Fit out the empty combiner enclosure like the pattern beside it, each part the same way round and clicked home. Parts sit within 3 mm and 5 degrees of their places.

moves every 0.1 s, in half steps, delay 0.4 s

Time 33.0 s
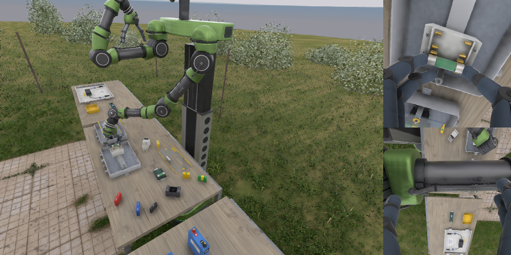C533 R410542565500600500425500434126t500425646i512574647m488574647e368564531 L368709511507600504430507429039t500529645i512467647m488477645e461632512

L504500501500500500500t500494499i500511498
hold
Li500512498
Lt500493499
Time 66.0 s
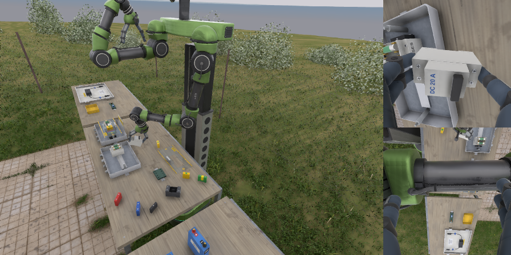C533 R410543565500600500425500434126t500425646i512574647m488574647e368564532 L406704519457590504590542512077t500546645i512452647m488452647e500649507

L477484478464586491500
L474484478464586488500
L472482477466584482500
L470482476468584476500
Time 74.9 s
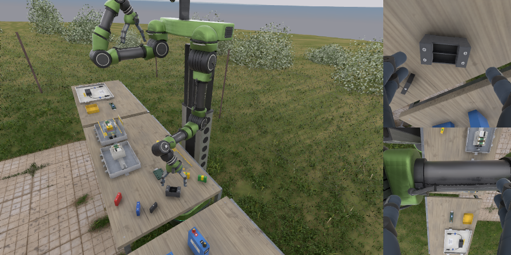C533 R410543565500600500425500434126t500425646i512574647m488574647e368564532 L483708425500599487600499493108t500564646i512438647m488438647e516650504

L499530502t500495500i500505500m500504500
L500518503t500495500i500505500m500504500
Lt500495500i500505500m500504500
Lt500495500i500505500m500505500
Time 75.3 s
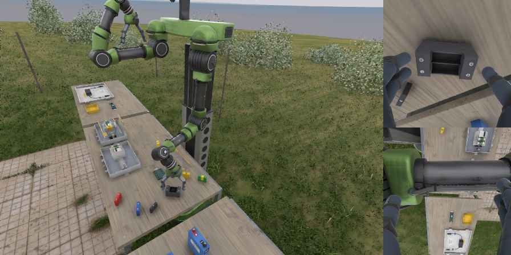C533 R410543565500600500425500434126t500425646i512574647m488574647e368564532 L482717425500599487600499492096t500557646i512444647m488443647e515650503

Lt500495500i500505500m500505500
L502498501t500495500i500501500m500505500
Lt500501500m500505500
Lt500493500i500505500
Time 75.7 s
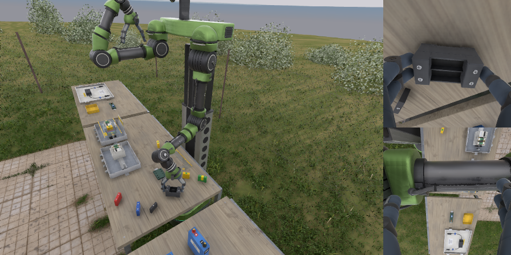C533 R410543565500600500425500434126t500425646i512574647m488574647e368564532 L482720425499599487600500492085t500551645i512450647m488448647e515650503

Lt500478498i500518499m500516499
Lt500463492i500529497m500527497
Lt500459490i500533495m500532496
Lt500459490i500535495m500534495
Lt500460490i500535494
hold
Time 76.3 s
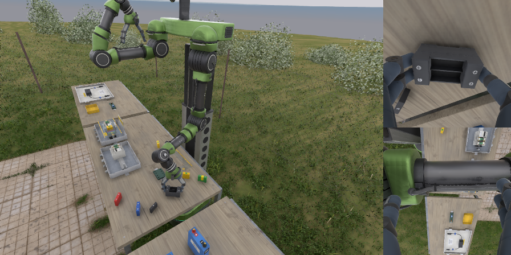C533 R410543565500600500425500434126t500425646i512574647m488574647e368564532 L482720425499599487600500492078t500547645i512452646m488452647e515650503

hold
L482474514499518502500
L459452529499538502500
L429438550497562500500
L408440564498578499500
L395448572500588500500
L390456576500592500500
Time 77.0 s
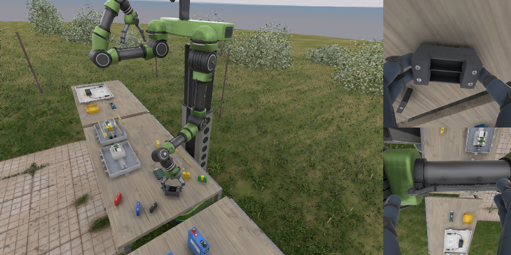C533 R410543564500600500425500434126t500425646i512574647m488574647e368564532 L479717426498599487599500484077t500546645i512452646m488452647e516650504

L389462575502592501500
L387466576502592501500
L386470578502594501500
L385474580502594501500
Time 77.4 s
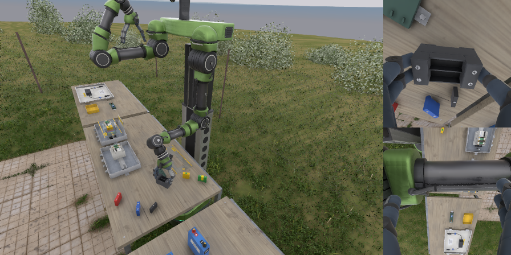C533 R410543565500600500425500434126t500425646i512574647m488574647e368564532 L463708437493599489581499441077t500546645i512452646m488452647e520650508

L381476582500594503500
L378478582500594503500
L373480583500594503500
L369484585502594501500
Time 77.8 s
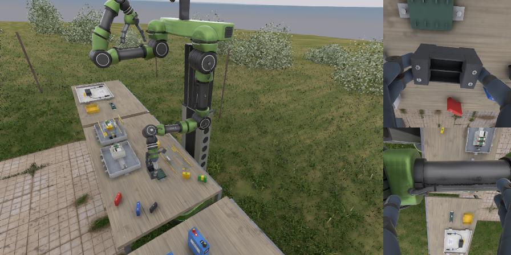C533 R410543565500600500425500434126t500425646i512574647m488574647e368565532 L446703449489599494545499411077t500546645i512452646m488452647e521650508

L366486588502594501500
L364492591502592501500
L361498592500590503500
L362508590500588503500
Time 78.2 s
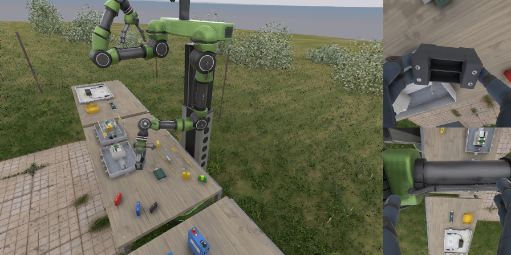C533 R410543565500600500425500434126t500425646i512574647m488574647e368564532 L425700462488599500492500400077t500546645i512452646m488452647e517650505

L374528581500580503500
L392548570502566501500
L429564547502544501500
L462568525502524501500
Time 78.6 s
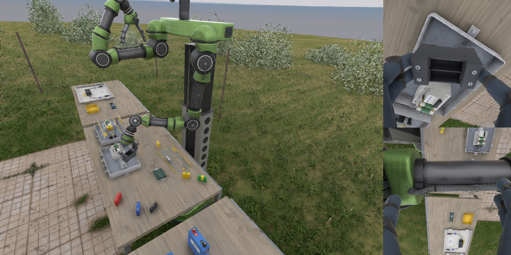C533 R410543565500600500425500434126t500425646i512574647m488574647e368564532 L403699478490599507443500418077t500546645i512452646m488452647e505650503

L489550509
hold
hold
hold
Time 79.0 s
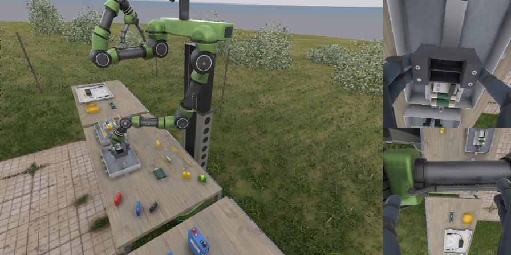C533 R410543565500600500425500434126t500425646i512574647m488574647e368564532 L386707489494599510418500443077t500546645i512452646m488452647e491647502

hold
hold
hold
hold
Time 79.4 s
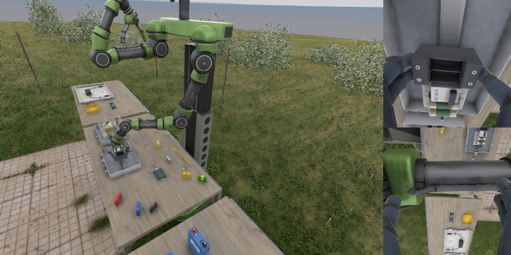C533 R410543565500600500425500434126t500425646i512574647m488574647e368564532 L385712489493599510416500446077t500546645i512452646m488452647e489646502

L501498498
hold
hold
L503498500
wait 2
L503500500
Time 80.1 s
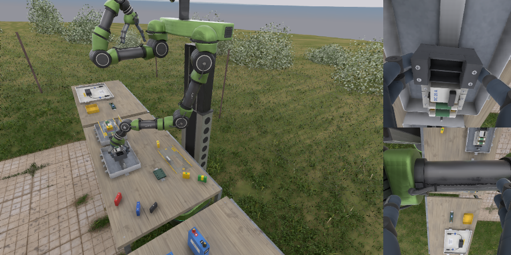C533 R410543565500600500425500434126t500425646i512574647m488574647e368564532 L385712489493599511416500445077t500546645i512452646m488452647e489646502

L502506501
L499510502
L498512503502498501500
L498512503
L500512503
L500510503500500500500
L502510501
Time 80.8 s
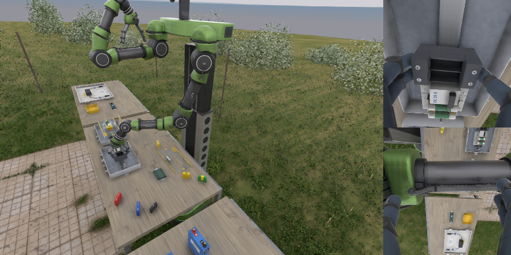C533 R410543565500600500425500434126t500425646i512574647m488574647e368564532 L384713489493599510416500445077t500546645i512452646m488452647e489646502

L502510501
L502508501
L503508502
L503510502
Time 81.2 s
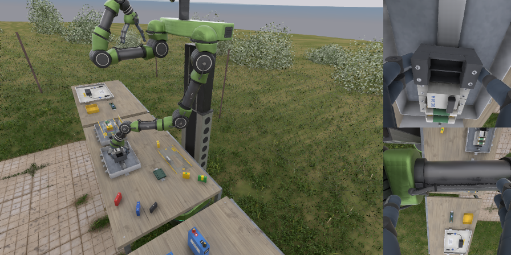C533 R410543565500600500425500434126t500425646i512574647m488574647e368564532 L384716489493599511417500445077t500546645i512452646m488452647e488646502

L506512502
L507514500501500498500
L510518500500500497500
L510522500
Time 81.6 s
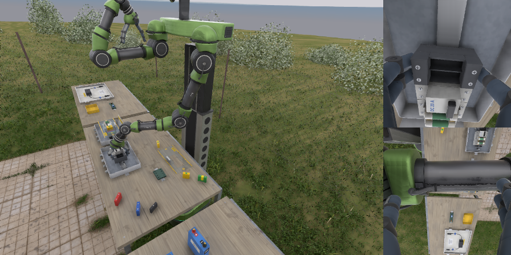C533 R410543565500600500425500434126t500425646i512574647m488574647e368564532 L384717490493599511417500445077t500546645i512452646m488452646e487646502

L512528501
L514532501
L514536501501500496500
L517538500
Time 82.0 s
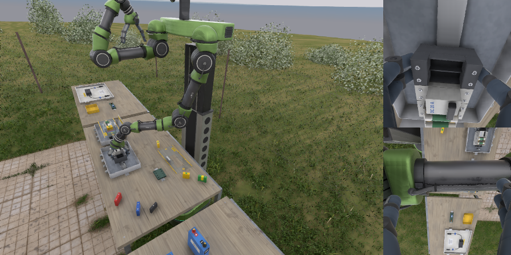C533 R410543565500600500425500434126t500425646i512574647m488574647e368564532 L384718490493599511417500445077t500546645i512452646m488452646e487645502

L517542500
L519546501
L503498500500500497500
hold
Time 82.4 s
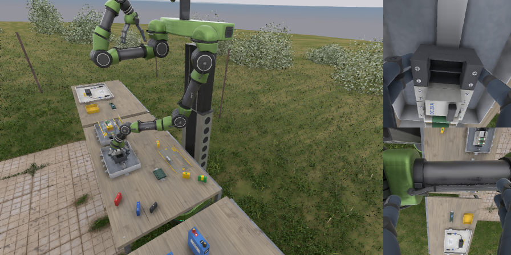C533 R410543565500600500425500434126t500425646i512574647m488574647e368565532 L384718490493599511417500445077t500546645i512452646m488452646e486645502

L501500498
hold
hold
hold
